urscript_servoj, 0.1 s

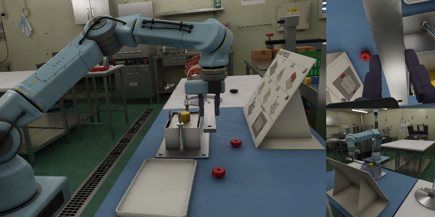R joints 38 54 -70 80 22 96 42, 238 -552 147, 0 0 -100, -2 100 0, 29. Torso joints 482. Camera -492 -551 364, 95 19 -27, 17 -98 -8
servoj([0.6547, 0.9494, -1.2247, 1.3911, 0.3780, 1.6830, 0.7359])
rq_move(151)
set_torso([0.482])

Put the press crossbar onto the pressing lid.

servoj([0.5576, 0.9162, -1.2535, 1.4026, 0.3405, 1.7145, 0.8018])
rq_move(180)
